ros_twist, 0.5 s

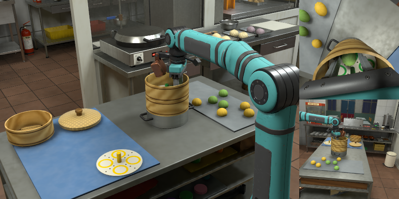R 625 -116 147, 0 0 -100, -59 81 0, 54. Base. Camera -434 774 736, 75 -52 -42, -59 -81 -4

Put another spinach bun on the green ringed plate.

twist: {linear: {x: 0.000, y: 0.000, z: 0.099}, angular: {x: 0.00, y: 0.00, z: 0.00}}
gripper: {position: 0.054}
cmd_vel: {linear: {x: 0.000, y: 0.000}, angular: {z: 0.000}}
